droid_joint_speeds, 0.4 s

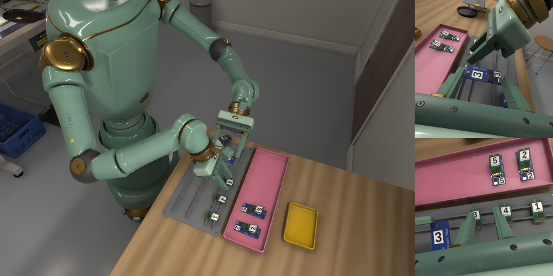R joints 60 38 -41 101 74 -102 -117, 633 -240 47, 51 8 -86, 14 -99 -1, 33. L joints 75 5 -66 67 -99 52 -60, 593 -157 73, 9 -88 -47, -99 -10 -1, 69. Torso joints 219. Camera 785 -662 732, -30 60 -74, 89 45 0

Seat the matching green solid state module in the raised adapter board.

[0.01, -0.10, -0.04, -0.02, -0.06, -0.03, 0.07, 0.70, 0.10, 0.04, 0.11, -0.32, 0.21, 0.21, -0.39, 0.48, 0.001]
